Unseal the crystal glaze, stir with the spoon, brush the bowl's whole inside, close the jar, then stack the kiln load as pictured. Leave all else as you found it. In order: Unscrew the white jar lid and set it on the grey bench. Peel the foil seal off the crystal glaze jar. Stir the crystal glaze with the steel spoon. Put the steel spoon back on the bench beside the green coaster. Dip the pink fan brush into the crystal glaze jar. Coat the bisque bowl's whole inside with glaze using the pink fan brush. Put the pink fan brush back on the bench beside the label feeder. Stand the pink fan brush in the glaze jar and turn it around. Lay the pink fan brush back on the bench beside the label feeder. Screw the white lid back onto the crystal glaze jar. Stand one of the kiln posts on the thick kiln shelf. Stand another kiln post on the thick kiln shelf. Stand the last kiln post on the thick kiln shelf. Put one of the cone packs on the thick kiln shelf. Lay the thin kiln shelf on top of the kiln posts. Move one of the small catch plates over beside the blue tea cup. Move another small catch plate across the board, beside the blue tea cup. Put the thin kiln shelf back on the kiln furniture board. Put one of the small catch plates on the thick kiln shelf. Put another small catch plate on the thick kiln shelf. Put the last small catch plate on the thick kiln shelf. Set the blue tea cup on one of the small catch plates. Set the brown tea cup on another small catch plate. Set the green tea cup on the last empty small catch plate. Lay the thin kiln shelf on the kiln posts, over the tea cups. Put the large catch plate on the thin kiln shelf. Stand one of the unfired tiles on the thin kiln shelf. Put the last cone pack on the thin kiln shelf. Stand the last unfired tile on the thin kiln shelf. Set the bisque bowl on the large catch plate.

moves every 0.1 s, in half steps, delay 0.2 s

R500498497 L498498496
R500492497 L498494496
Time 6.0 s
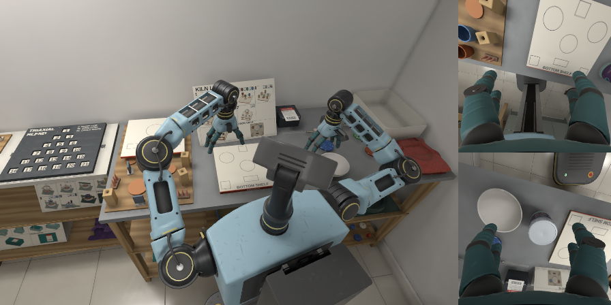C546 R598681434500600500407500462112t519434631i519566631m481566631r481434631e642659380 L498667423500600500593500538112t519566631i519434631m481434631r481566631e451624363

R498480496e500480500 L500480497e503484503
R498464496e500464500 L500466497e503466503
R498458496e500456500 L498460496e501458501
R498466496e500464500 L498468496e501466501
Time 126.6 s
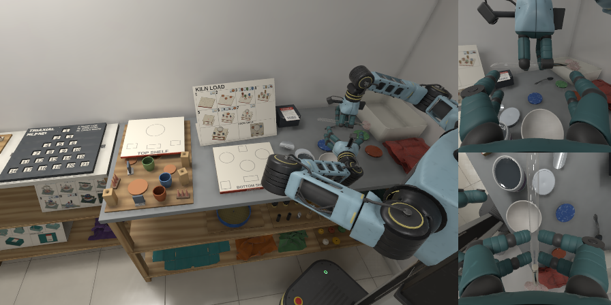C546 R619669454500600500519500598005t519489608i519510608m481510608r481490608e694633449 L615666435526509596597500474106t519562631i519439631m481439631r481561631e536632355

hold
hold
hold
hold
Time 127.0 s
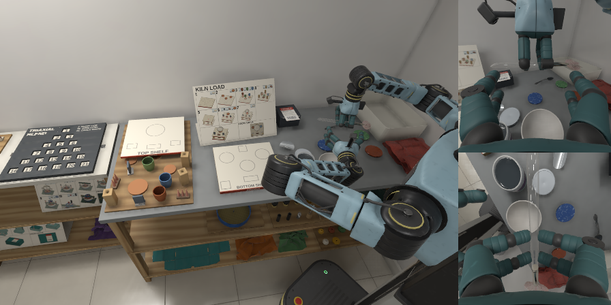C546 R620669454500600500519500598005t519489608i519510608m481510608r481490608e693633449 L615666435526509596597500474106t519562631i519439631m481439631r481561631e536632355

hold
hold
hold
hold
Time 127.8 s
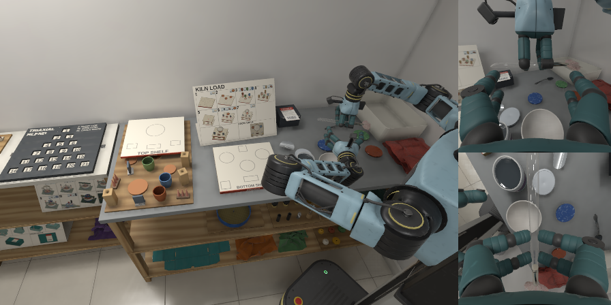C546 R619669454500600500519500598005t519489608i519510608m481510608r481490608e693633449 L615666435526509596597500474106t519562631i519439631m481439631r481561631e536632355

hold
hold
hold
hold
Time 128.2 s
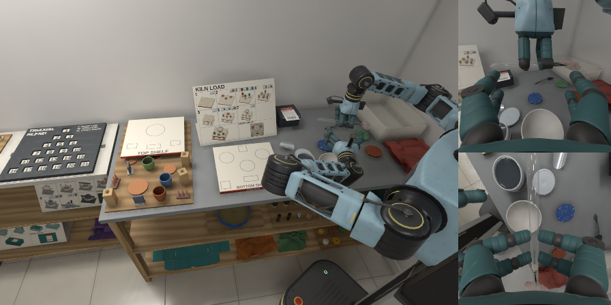C546 R620669454500600500519500598005t519489608i519510608m481510608r481490608e693633449 L615666435526509596597500474106t519562631i519439631m481439631r481561631e536632355

hold
hold
hold
hold
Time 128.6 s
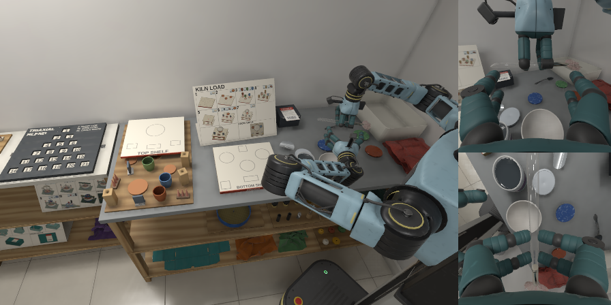C546 R620669454500600500519500598005t519489608i519510608m481510608r481490608e693633449 L615666435526509596597500474106t519562631i519439631m481439631r481561631e536632355

hold
hold
hold
hold
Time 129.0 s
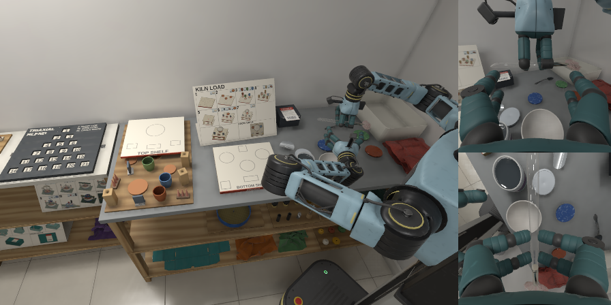C546 R620669454500600500519500598005t519489608i519510608m481510608r481490608e693633449 L615666435526509596597500474106t519562631i519439631m481439631r481561631e536632355

hold
hold
hold
hold
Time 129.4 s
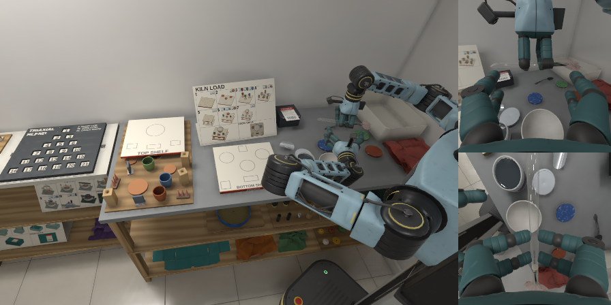C546 R620669454500600500519500598005t519489608i519510608m481510608r481490608e693633449 L615666435526509596597500474106t519562631i519439631m481439631r481561631e536632355

hold
hold
hold
hold
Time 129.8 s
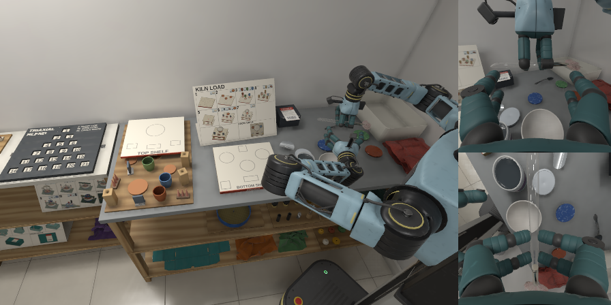C546 R620669454500600500519500598005t519489608i519510608m481510608r481490608e693633449 L615666435526509596597500474106t519562631i519439631m481439631r481561631e536632355

hold
hold
hold
hold
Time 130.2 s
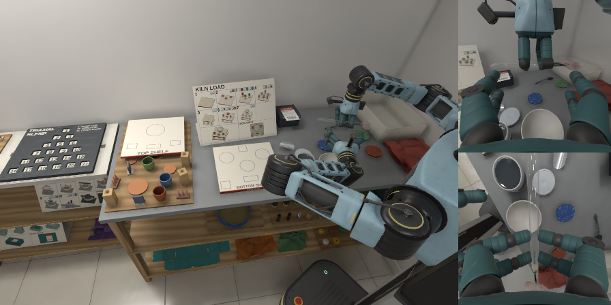C546 R620669454500600500519500598005t519489608i519510608m481510608r481490608e693633449 L615666435526509596597500474106t519562631i519439631m481439631r481561631e536632355

hold
hold
hold
L505538491497500500500t500503500i500496500m500496500r500504500
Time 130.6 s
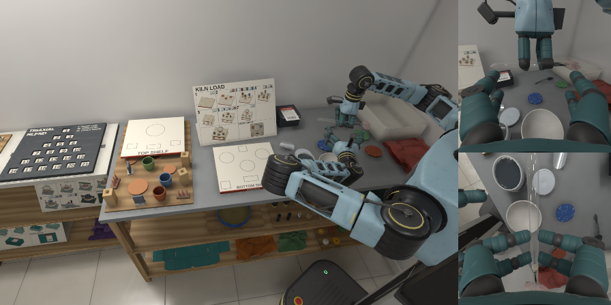C546 R620669454500600500519500598005t519489608i519510608m481510608r481490608e693633449 L615666435526509596597500474106t519562631i519439631m481439631r481561631e536632355

L512578484493498502500t500505500i500495500m500495500r500505500
L517606481492498503500t500504500
L519610479492498503500
L519612479490498502500
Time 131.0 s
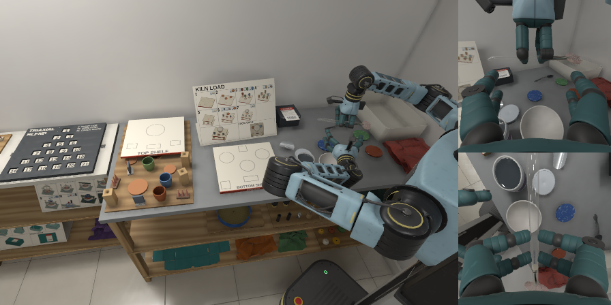C546 R619669454500600500519500598005t519489608i519510608m481510608r481490608e693633449 L616675433525511596597500475112t519565631i519435631m481435631r481565631e538638356

L517612478490498502500
L517612478489498503500
L516604479489498503500
L512570484
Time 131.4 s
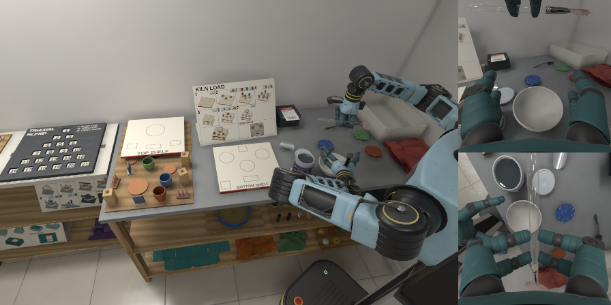C546 R620669454500600500519500598005t519489608i519510608m481510608r481490608e693633449 L619696430524517596597500476112t519566631i519434631m481434631r481566631e545650356

L507532490
hold
hold
hold
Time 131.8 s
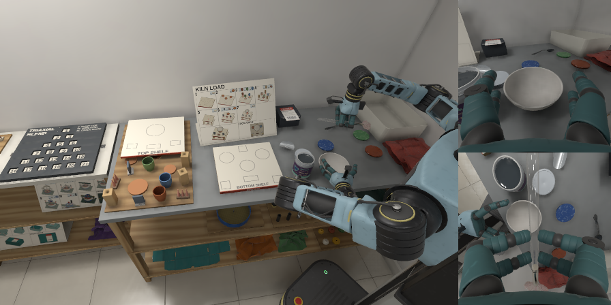C546 R620669454499600500519500598005t519489608i519510608m481510608r481490608e693633449 L621707428523521595597500477112t519566631i519434631m481434631r481566631e548655355

hold
hold
hold
hold
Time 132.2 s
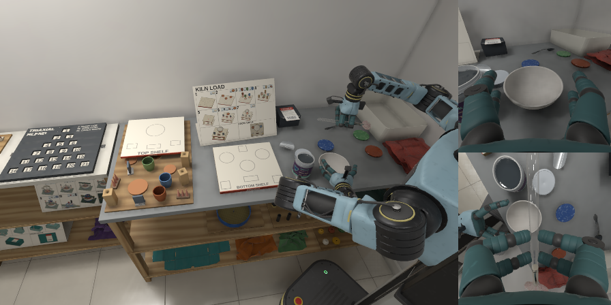C546 R619669454500600500519500598005t519489608i519510608m481510608r481490608e693633449 L621707428523521595597500477112t519566631i519434631m481434631r481566631e548655355

L502512515
L506526532
L509536538
L507538531
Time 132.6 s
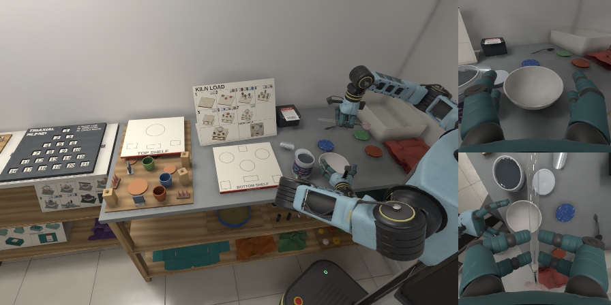C546 R619669454500600500519500598005t519489608i519510608m481510608r481490608e693633449 L621709430523521595597500477112t519566631i519434631m481434631r481566631e550656356

L504532520
L502528507
L500524500
L498522496
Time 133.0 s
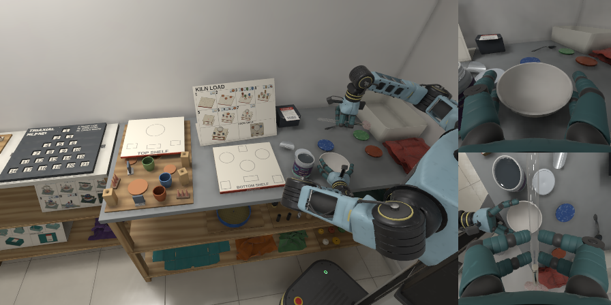C546 R620669454500600500519500598005t519489608i519510608m481510608r481490608e693633449 L623715436523521595597500477112t519566631i519434631m481433631r481567631e555659357

L498514496
hold
hold
hold
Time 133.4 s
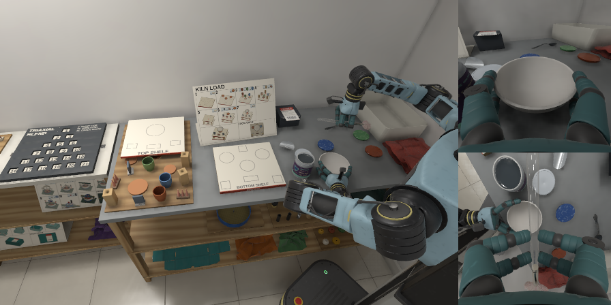C546 R619669454499600500519500598005t519489608i519510608m481510608r481490608e693633449 L623718436523521595597500477112t519566631i519434631m481433631r481567631e556660357

hold
hold
hold
Lt499500500
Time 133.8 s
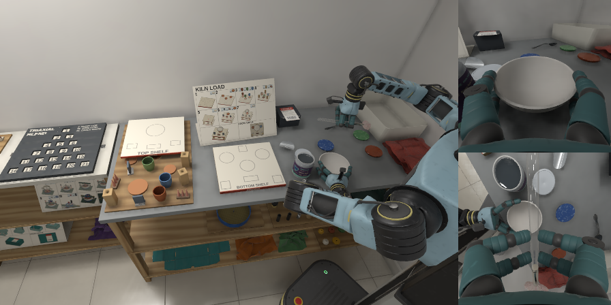C546 R620669454500600500519500598005t519489608i519510608m481510608r481490608e693633449 L623718436523521595597500477112t519566631i519433631m481433631r481567631e556660357

Li500501500
Lt498500501
hold
Li500501501
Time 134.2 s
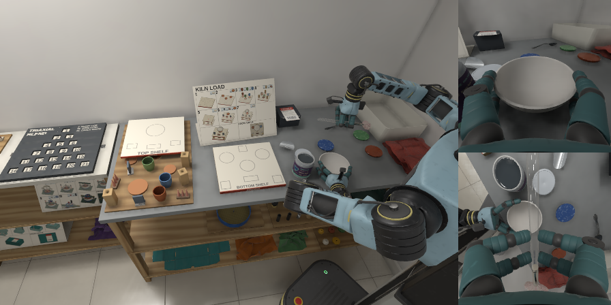C546 R620669454500600500519500598005t519489608i519510608m481510608r481490608e693633449 L623718436523521595597500477112t519566631i519433631m481433631r481567631e556660357

hold
hold
Li500502501
Lt498499499
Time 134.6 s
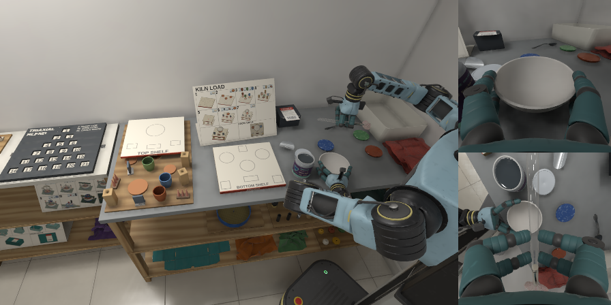C546 R619669454500600500519500598005t519489608i519510608m481510608r481490608e693633449 L623718436523521595597500477112t519566632i519433631m481433631r481567631e556660357

hold
Li500502500
hold
Lt499500500
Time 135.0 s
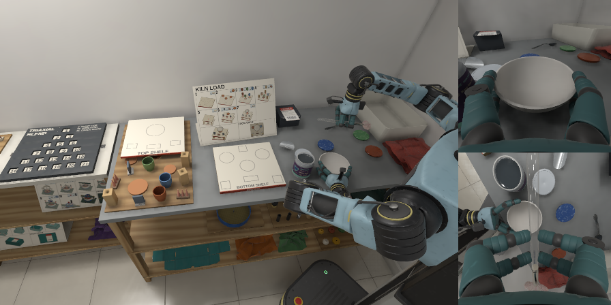C546 R620669454499600500519500598005t519489608i519510608m481510608r481490608e693633449 L623718436523520595597500477112t518566631i519434631m481433631r481567631e556660357

hold
hold
hold
Rt500505498m500491492
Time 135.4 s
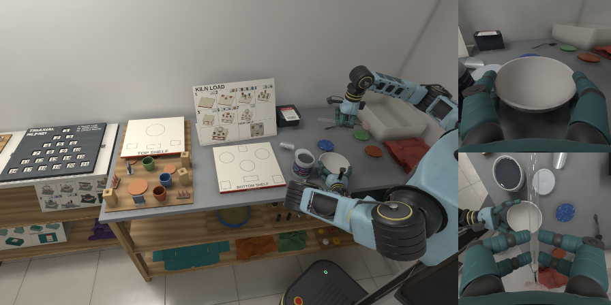C546 R620669454500600500519500598005t519489608i519510608m481510608r481490608e693633449 L623718436523521595597500477112t518566631i519434631m481433631r481567631e556660357

hold
Lt499499501
Li500501501
hold
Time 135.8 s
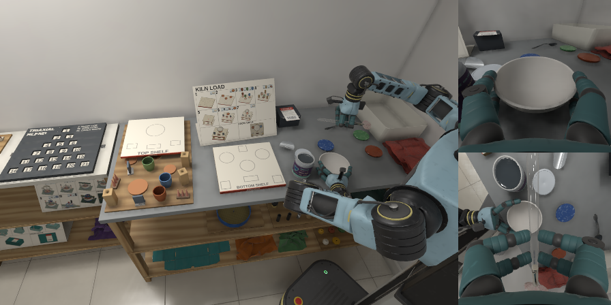C546 R620669454499600500519500598005t519489609i519510608m481510607r481490608e693633449 L623718436523521595597500477112t518566631i519434631m481433631r481567631e556660357

hold
hold
Li500502501
Rm500492494
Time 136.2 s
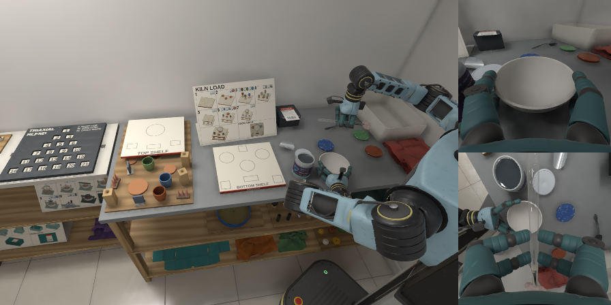C546 R620669454499600500519500598005t519489609i519510608m481510607r481490608e693633449 L623718436523521595597500477112t518566631i519434631m481433631r481567631e556660357

hold
hold
hold
hold
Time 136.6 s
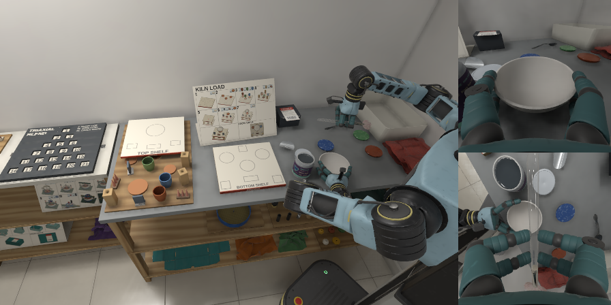C546 R620669454500600500519500598005t519489609i519510608m481510607r481490608e693633449 L623718436523521595597500477112t518566631i519434631m481433631r481567631e556660357

hold
hold
Lt499500500
hold
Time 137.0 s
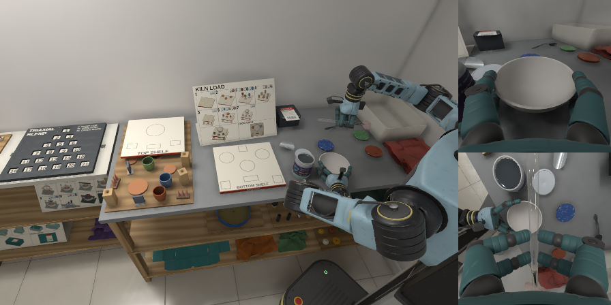C546 R620669454500600500519500598005t519489609i519510608m481510607r481490608e693633449 L623718436523521595597500477112t518566631i519434631m481433631r481567631e556660357

hold
Rt500506496m500492496r500509494 Lt500500499i500502500
hold
hold
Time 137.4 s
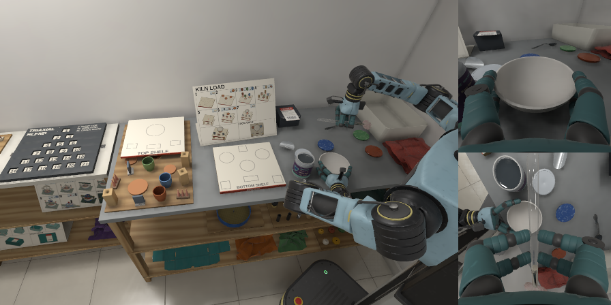C546 R620669454500600500519500598005t519489609i519510608m481510607r481490608e693633449 L623718436523521595597500477112t518566631i519434631m481433631r481567631e556660357

Lt499500500
Lt499500501
hold
hold
